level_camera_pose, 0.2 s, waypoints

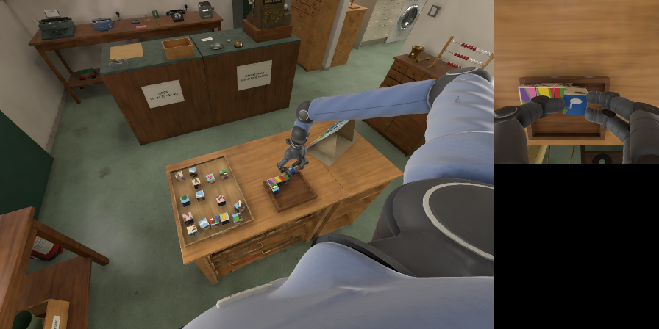R 230 853 673, 0 100 0, 95 0 31, 32, tips 0 -30 159, 15 24 161, -15 24 161. Base. Head -28 50. Camera 960, 0 77 64, 100 0 0
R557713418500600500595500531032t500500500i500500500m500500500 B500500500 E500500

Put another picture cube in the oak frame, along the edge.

R561714418500600500593500536017t500506497i500494498m500494498
